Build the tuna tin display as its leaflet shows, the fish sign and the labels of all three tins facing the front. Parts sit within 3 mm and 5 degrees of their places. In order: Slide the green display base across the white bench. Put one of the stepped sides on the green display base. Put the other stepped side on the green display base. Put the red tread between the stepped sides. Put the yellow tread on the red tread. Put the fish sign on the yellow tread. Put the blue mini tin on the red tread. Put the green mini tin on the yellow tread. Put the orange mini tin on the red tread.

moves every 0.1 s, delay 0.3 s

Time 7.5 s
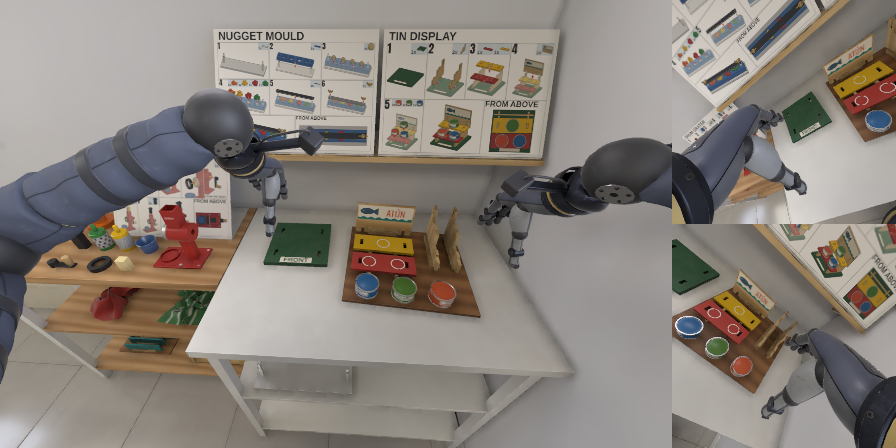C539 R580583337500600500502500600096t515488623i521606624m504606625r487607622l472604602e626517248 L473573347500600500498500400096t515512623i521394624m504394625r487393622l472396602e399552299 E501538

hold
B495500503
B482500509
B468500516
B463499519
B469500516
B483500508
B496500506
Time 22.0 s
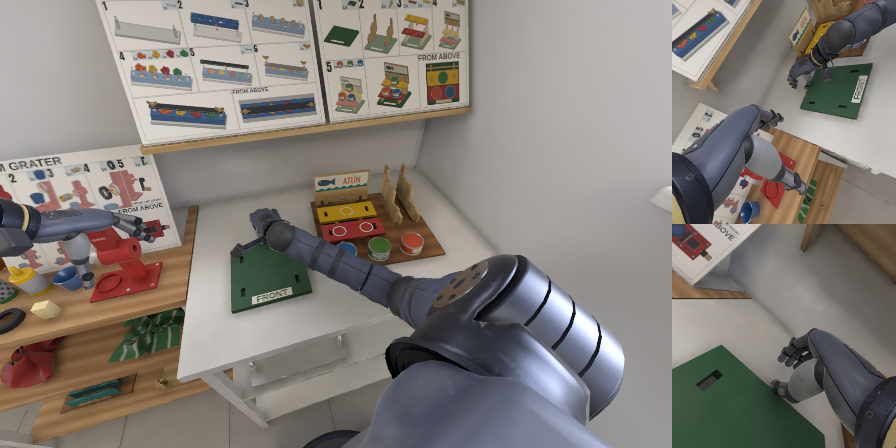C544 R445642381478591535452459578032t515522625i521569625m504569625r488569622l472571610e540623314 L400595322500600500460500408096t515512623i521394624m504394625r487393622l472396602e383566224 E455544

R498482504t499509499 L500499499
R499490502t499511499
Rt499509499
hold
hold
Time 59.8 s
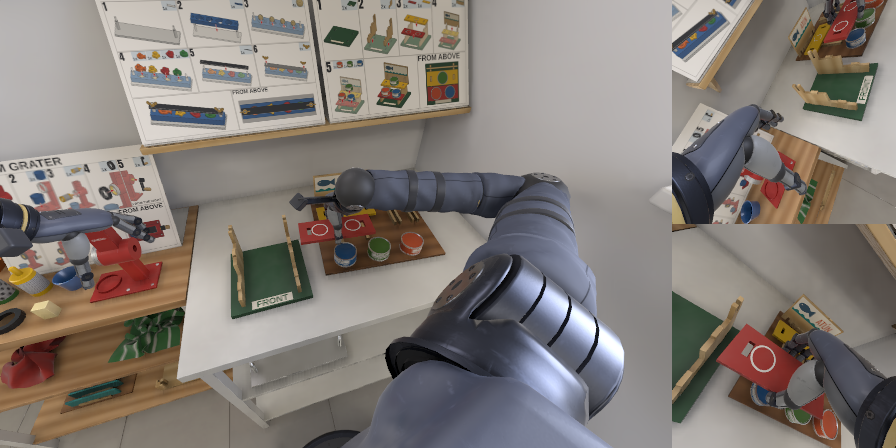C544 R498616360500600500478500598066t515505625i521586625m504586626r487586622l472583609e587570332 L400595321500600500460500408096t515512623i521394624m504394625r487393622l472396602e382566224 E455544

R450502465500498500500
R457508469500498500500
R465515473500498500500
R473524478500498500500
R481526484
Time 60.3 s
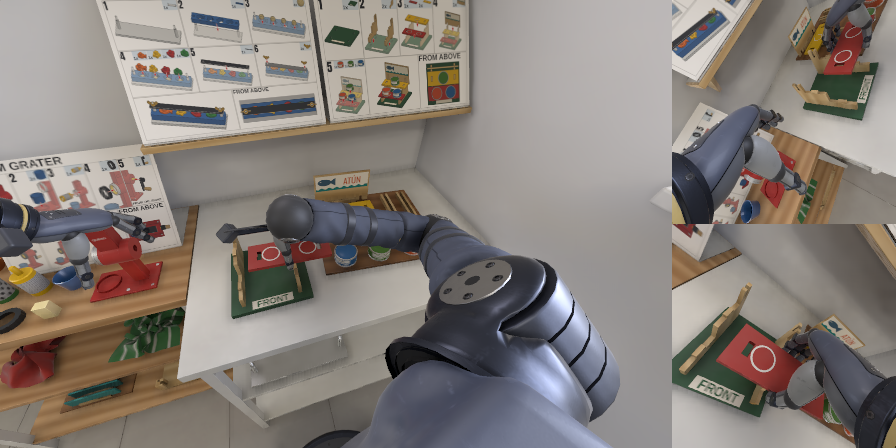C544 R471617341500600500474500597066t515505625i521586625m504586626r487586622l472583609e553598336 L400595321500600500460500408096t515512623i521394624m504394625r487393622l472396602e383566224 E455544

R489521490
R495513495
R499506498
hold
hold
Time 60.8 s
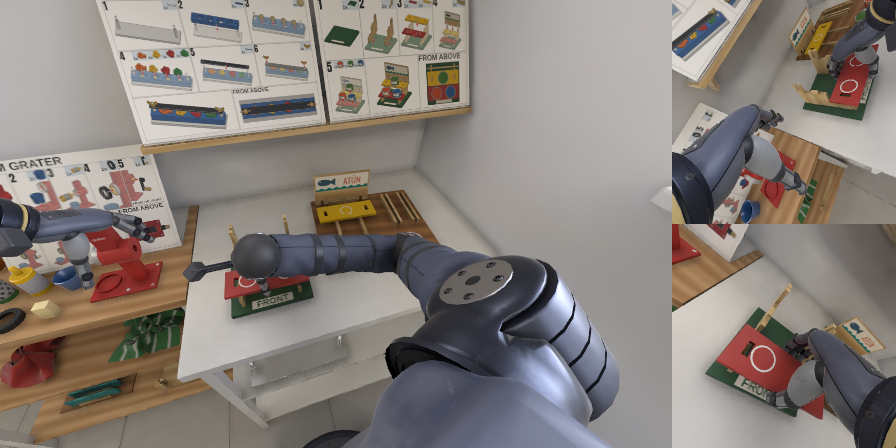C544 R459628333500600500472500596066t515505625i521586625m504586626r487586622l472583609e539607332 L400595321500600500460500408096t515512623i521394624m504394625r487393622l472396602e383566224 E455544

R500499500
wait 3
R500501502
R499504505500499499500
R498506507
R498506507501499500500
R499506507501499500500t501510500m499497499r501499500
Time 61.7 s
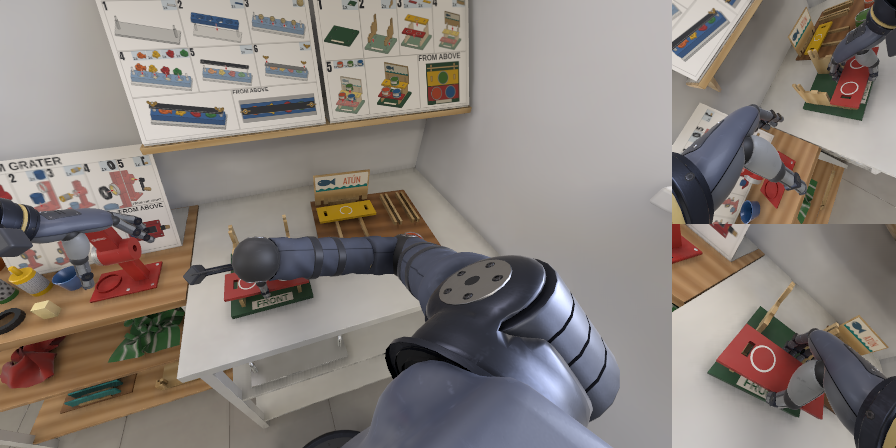C544 R459629333500600500472500596066t515505625i521586625m504586626r487586622l472583609e539607331 L400595321500600500460500408096t515512623i521394624m504394625r487393622l472396602e383566224 E455544

R499505506
hold
hold
R500500500
hold
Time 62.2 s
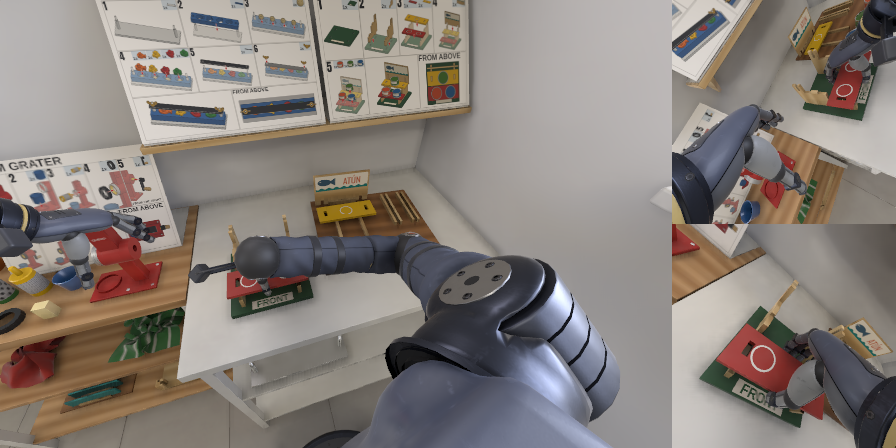C544 R458632336501600501471499596066t515505625i521586625m504586625r488586622l472583609e540607332 L400595321500600500460500408096t515512623i521394624m504394625r487393622l472396602e383566224 E455544

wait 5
R500500499
R500501499500499500500
R500502499
R501503500500499500500
R501504500
R500505500
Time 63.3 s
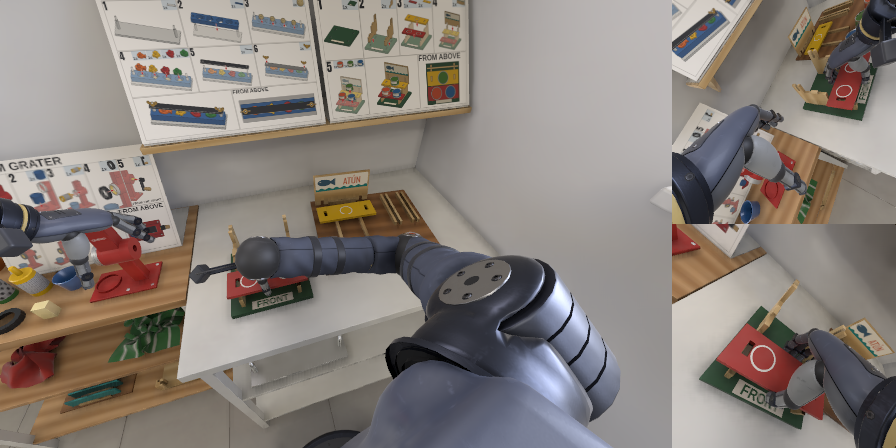C544 R458633336501600501470499595066t516505625i521586625m503586625r488586622l472583609e541607332 L400595321500600500460500408096t515512623i521394624m504394625r487393622l472396602e383566224 E455544

R500505500
R500504500e501498501
R500502500
hold
Rt499511500m501497500
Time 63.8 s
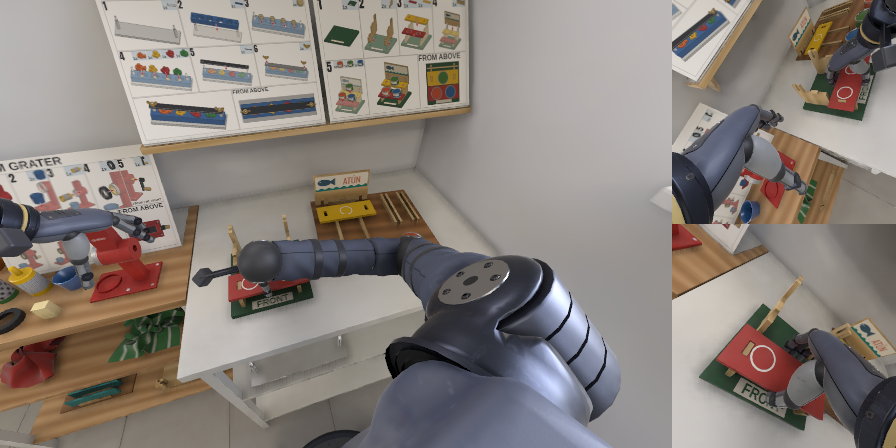C544 R458635336501600501469499595066t516505625i521586625m503586625r488586622l472583609e542608331 L400595321500600500460500408096t515512623i521394624m504394625r487393622l472396602e383566224 E455544

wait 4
Rt500505500i500497500m500498500
Rt501500500i500499500m500499500r500499500
Rt500498500i500502500m500502500r500502500l500502500
Rt500497500i500503500m500503500r500503500l500503500
Rt500497500i500504500m500505500r500505500
Rt500497500i500504500m500505500r500505500l500503500
Rt500499500i500503500r500504500l500508498
Ri500502500
hold
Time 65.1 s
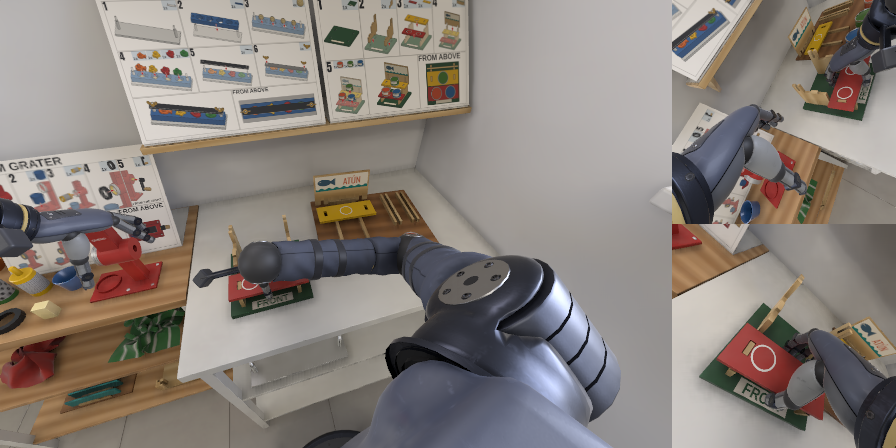C544 R458636336501600501469499595072t516502624i521589625m504589625r488589622l472585609e542607331 L400595321500600500460500408096t515512623i521394624m504394625r487393622l472396602e383566224 E455544

Rr499501500l500502499
Rl500501500
Rl500501500
R500499500
hold
R500495499
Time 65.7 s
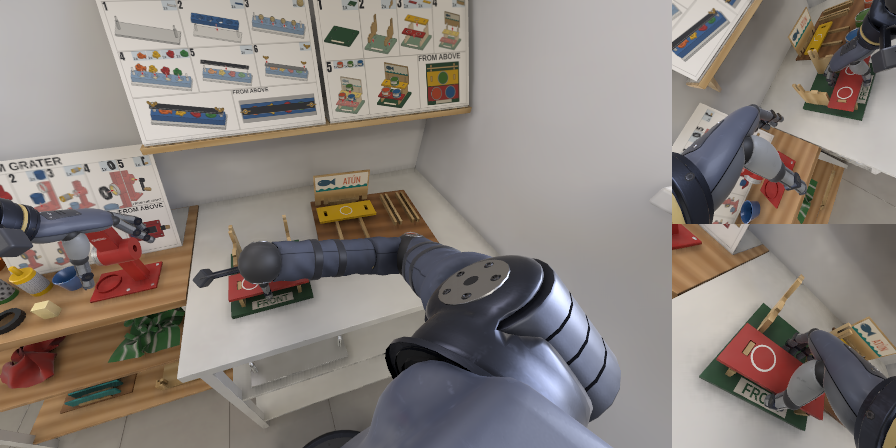C544 R458636336501600501469499595077t516501624i521592626m504593625r487593622l472594607e542607331 L400595321500600500460500408096t515512623i521394624m504394625r487393622l472396602e383566224 E455544

R500489499
R500483500
R501480502
R503477505
R507472509
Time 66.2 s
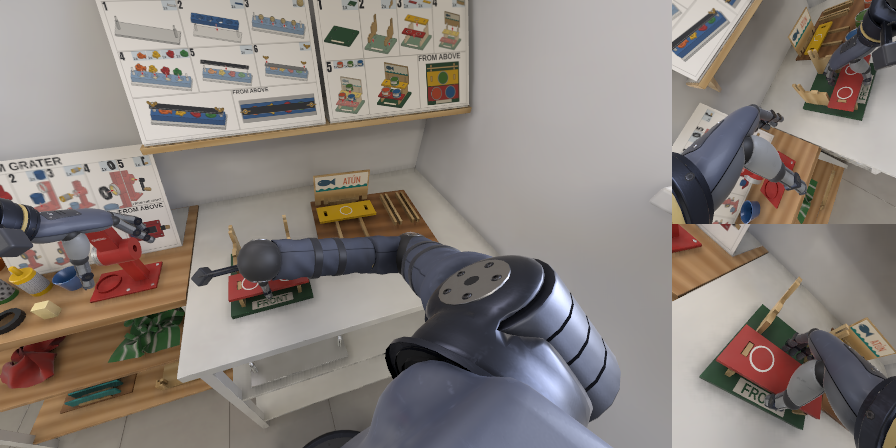C544 R458633336501600501469499595077t516501624i521592626m504593625r487593622l472594607e541607332 L400595321500600500460500408096t515512623i521394624m504394625r487393622l472396602e383566224 E455544

R514472514500501500500
R521475518
R531484522500501500500e533482508
R541492526499502500500e549479505
R550498530499502500500e563474499
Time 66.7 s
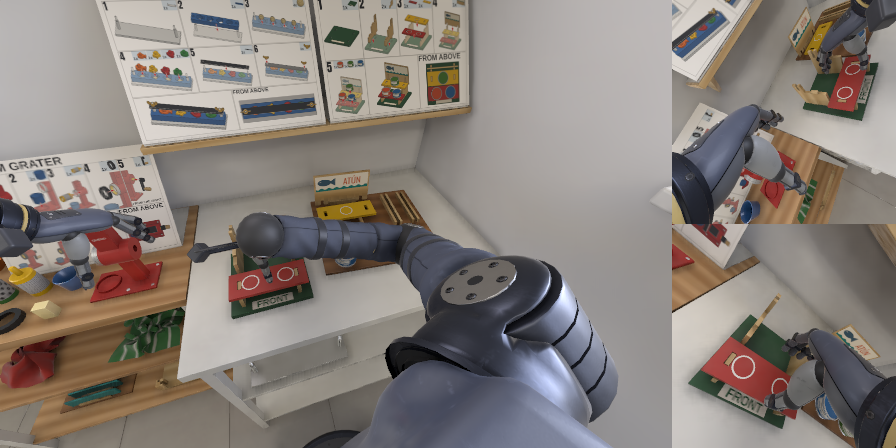C544 R462620340500600501470499595077t516501624i521592626m504593625r487593622l472594607e542602335 L400595321500600500460500408096t515512623i521394624m504394625r487393622l472396602e383566224 E455544

R556500533500502500500e572464493
R559500534500503500500e573450489
R557500534
R552501536500502500500
R544505541500502500500
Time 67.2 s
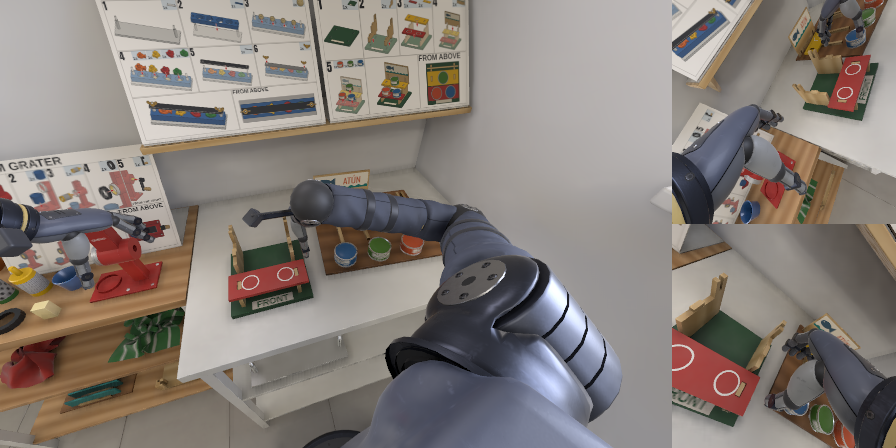C544 R484616354500600500473500596077t516501624i521592626m504593625r487593622l472594607e569589336 L400595321500600500460500408096t515512623i521394624m504394625r487393622l472396602e383566224 E455544

R534511546500502500500
R520516548
R509520548
R500522545501501501500
R496522542
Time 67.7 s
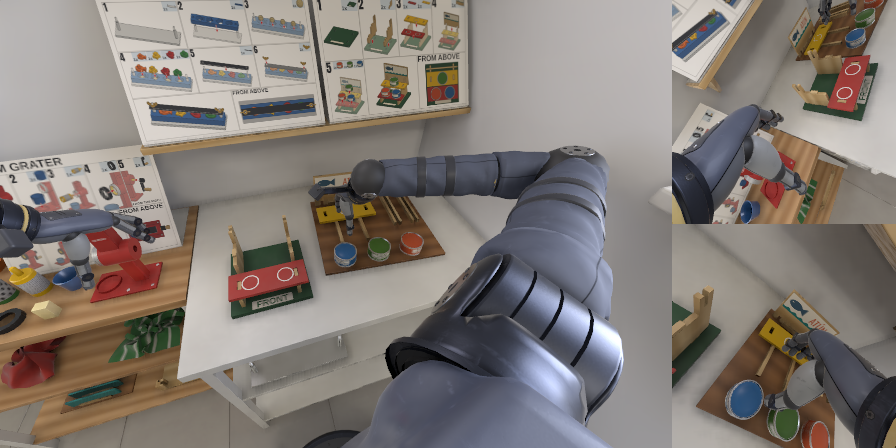C544 R510619375501600500476500597077t516501624i521592626m504593625r487593622l472594607e592556330 L400596322500600500460500408096t515512623i521394624m504394625r487393622l472396602e383566224 E455544

R493521539
R493519534
R494515524
R496509514
R498503506
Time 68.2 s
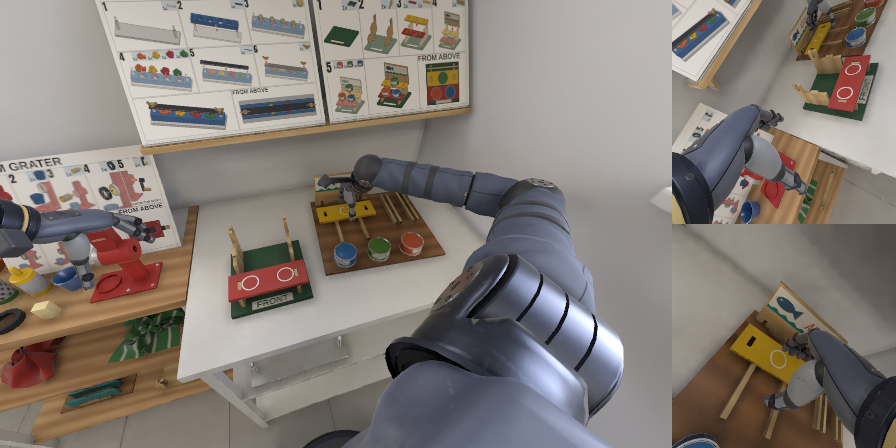C544 R511630398500600500478500597077t516501624i521592626m504593625r487594622l472594607e586575331 L400596321500600500460500408096t515512623i521394624m504394625r487393622l472396602e383566224 E455544

hold
hold
hold
hold
hold
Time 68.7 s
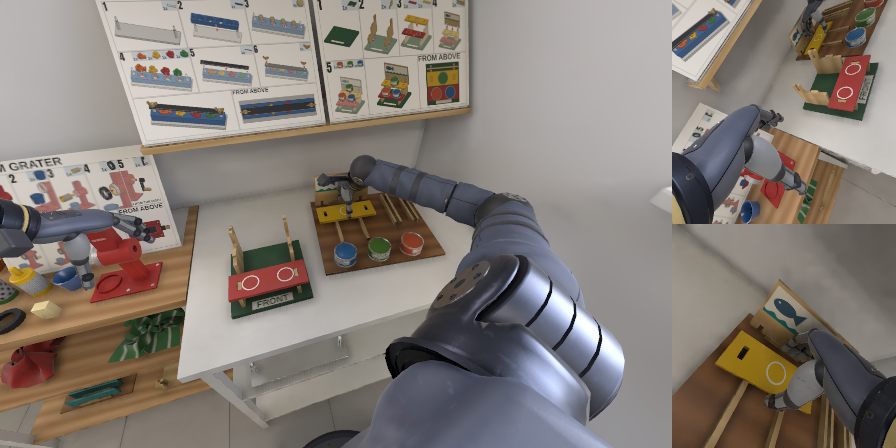C544 R510634406500600500478499597077t516501624i521592626m504593625r487594622l472594607e580582333 L400596321500600500460500408096t515512623i521394624m504394625r487393622l472396602e383566224 E455544

hold
R499505499
R499510500499501499500
R500513500
R500512500500500500500
R500511500
R500508500
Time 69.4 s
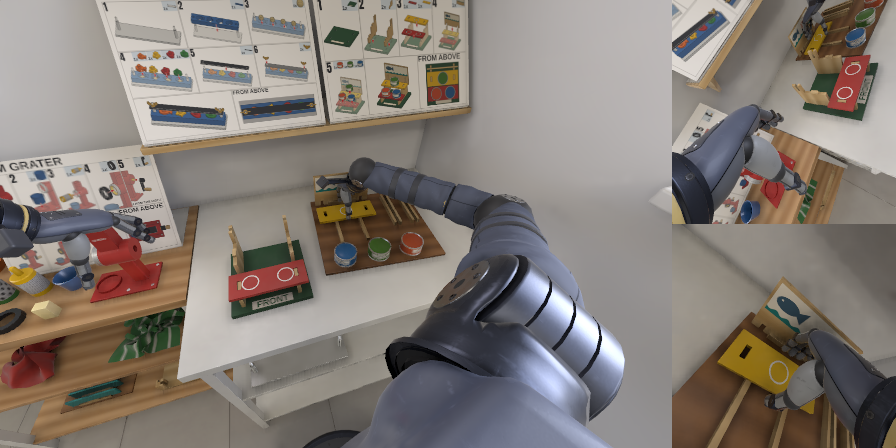C544 R509636406500600500478500598077t516501624i521592626m504593625r487594622l472594607e580583333 L400596322500600500460500408096t515512623i521394624m504394625r487393622l472396602e383566224 E455544

R500505499
hold
R500500500
hold
hold
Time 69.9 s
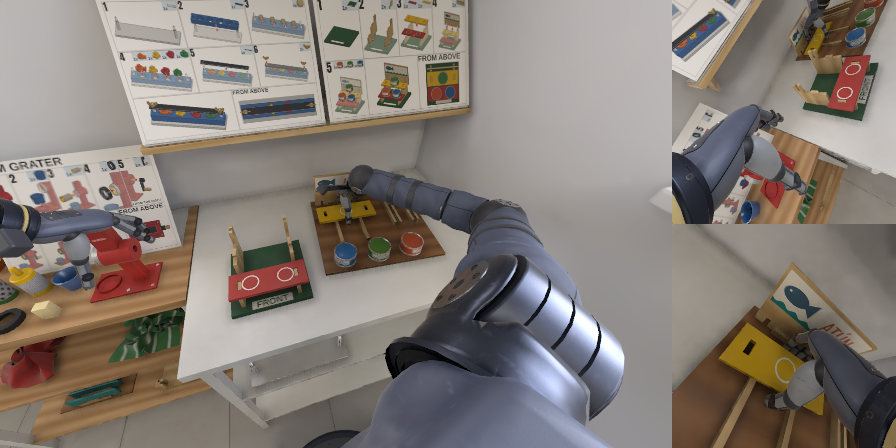C544 R510641406500600500478500598077t516501624i521593625m504593625r487594622l472594607e579585332 L400596321500600500460500408096t515512623i521394624m504394625r487393622l472396602e383566224 E455544

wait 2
Rt499505500i500495500m500495500r500495500l500495502
hold
Rt500505500m500495500r500495500
Rt500503500i500499500m500499500r500497500
Rt501512500i500495500m500498500r500496500l501497500
Rt501522499i500489500m500495500
R500496500t501525498i500487500m500493500
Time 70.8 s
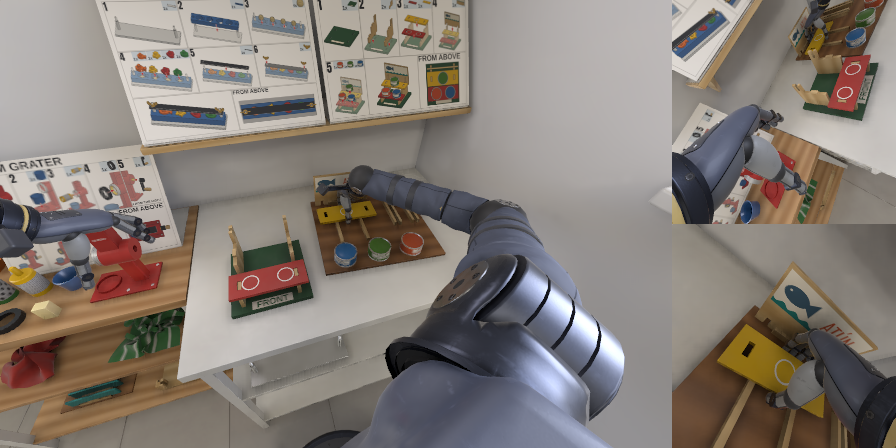C544 R510641406500600500478500598069t515505624i521589625m504589625r487589622l472590609e579585332 L400596321500600500460500408096t515512623i521394624m504394625r487393622l472396602e383566224 E455544

R500490500i500486499m500492499l500499500
R500484499t500519498i500488500l500498500
R500481497t499517499i500490500m500494499
R499476494t499515499i500492500
R498471489t499513499i500493500m500496500e508482502
